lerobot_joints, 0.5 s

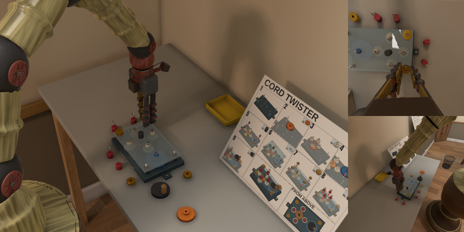R joints -32 24 33 85 0 37 -155, 536 319 69, 1 1 -100, -13 99 1, 24. Torso joints 247. Base. Camera 42 -740 1034, 38 67 -64, 87 -50 -1
{"j1.pos": -32.1, "j2.pos": 23.6, "j3.pos": 33.5, "j4.pos": 84.8, "j5.pos": 0.3, "j6.pos": 37.2, "j7.pos": -155.5, "grip.pos": 18, "t1.pos": 247.0, "forward.pos": 0.0, "left.pos": 0.0, "turn_left.pos": 0.0}

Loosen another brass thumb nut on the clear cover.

{"j1.pos": -32.0, "j2.pos": 23.9, "j3.pos": 33.3, "j4.pos": 84.5, "j5.pos": 0.4, "j6.pos": 37.6, "j7.pos": -149.7, "grip.pos": 30, "t1.pos": 247.1, "forward.pos": 0.1, "left.pos": 0.1, "turn_left.pos": 0.0}
